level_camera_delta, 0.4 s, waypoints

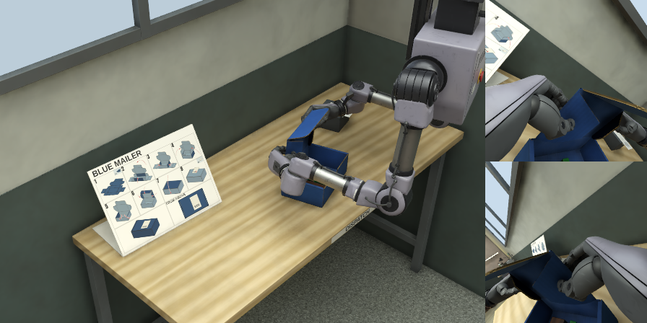R 242 1271 2022, -45 28 -85, -89 -9 44, 13, tips 15 33 123, 22 61 125, 5 61 124, -12 66 121, -32 67 109. L 151 1272 1852, 45 28 85, 87 9 -49, 12, tips 14 -32 123, 22 -60 125, 5 -60 125, -12 -61 121, -30 -57 110. Base. Camera 1451, -1 58 82, 100 1 0

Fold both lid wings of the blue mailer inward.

R522501529511493523535t501480501i502521500m500517501r499515501l497512500 L490501466511508523533t501518501i502480500m500483500r499486500l497482500 B500500500
